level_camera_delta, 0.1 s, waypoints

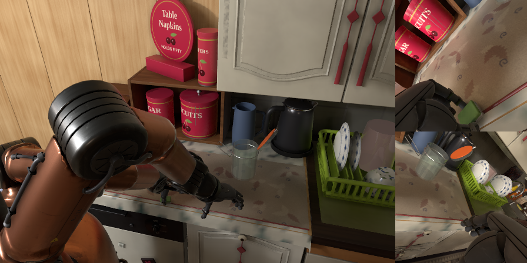R 54 588 572, -4 99 10, 88 -1 48, 81, tips 13 -10 103, 18 89 104, 3 90 105, -11 90 102. L -120 725 755, 0 100 0, -1 0 -100, 15, tips 13 -20 104, 13 -58 106, 5 -37 63, -8 -33 56. Camera 741, -1 52 86, 100 1 0

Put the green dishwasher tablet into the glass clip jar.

R524512544523505509500 L526459515502513501485t501492498i500510497m500500497r500500498
